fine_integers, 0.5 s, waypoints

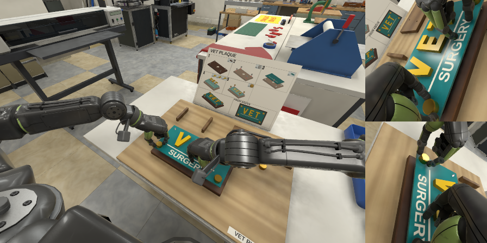R 350 93 72, 1 1 -100, 48 88 1, 19, tips 15 23 124, 15 70 126, 6 44 74, -10 40 66, -21 39 60. L 376 256 73, 0 0 -100, -65 76 0, 11, tips 15 -29 124, 15 -66 126, 6 -43 74, -10 -40 66, -22 -39 59. Base. Camera 94 34 529, 65 29 -70, 40 -92 0
34997,9341,7156,7834,30346,122,1932,1498,2269,12439,1490,7047,12563,640,4354,7449,-961,4009,6643,-2121,3892,5964,37570,25558,7347,-10842,29438,10,1076,1489,-2859,12434,1515,-6556,12578,602,-4314,7432,-962,-3986,6593,-2167,-3944,5944,0,0,0

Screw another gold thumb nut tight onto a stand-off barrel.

34917,9108,5664,7896,30346,51,1784,1721,2433,12493,1477,7118,12606,633,4356,7461,-962,4009,6655,-2099,3895,5971,37653,25617,7283,-10854,29452,21,0,2044,-6989,10377,2331,-2555,10416,612,-4336,6804,-956,-4018,6081,-2008,-3948,5527,-2,6,0
